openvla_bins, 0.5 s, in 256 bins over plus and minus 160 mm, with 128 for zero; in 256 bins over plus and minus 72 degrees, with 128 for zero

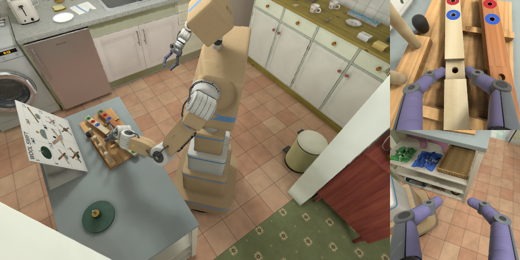R -184 -433 1543, -50 85 16, -76 -52 39, 41, tips 0 -29 146, 0 28 147. L -488 32 1312, -57 10 82, 60 -63 49, 29, tips 0 24 146, 0 -22 147. Base. Camera 1100, 1 -60 -80

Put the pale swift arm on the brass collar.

128 128 128 128 128 128 84 128 128 128 128 128 128 134 122 112 128 129 130 20 128 107 117 128 154 112 128 128 128
